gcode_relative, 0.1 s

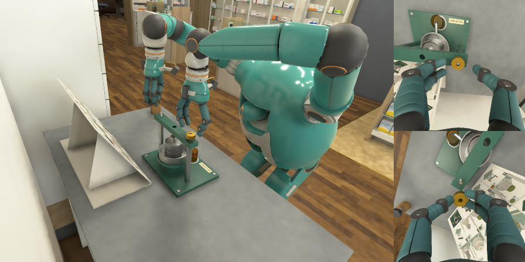R 524 -94 241, 0 0 -100, 69 73 1, 19, tips 0 -18 145, 12 17 146, -12 19 147. L 477 101 234, 0 0 -100, -23 97 -1, 49, tips 0 34 146, 12 -32 147, -12 -33 147. Base. Camera 772 640 590, -43 -74 -52, -89 46 8

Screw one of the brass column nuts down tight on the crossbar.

T1 G91 G1 X-0.2 Y1.5 Z-0.4 A0.0 B0.0 C0.5 S4.6
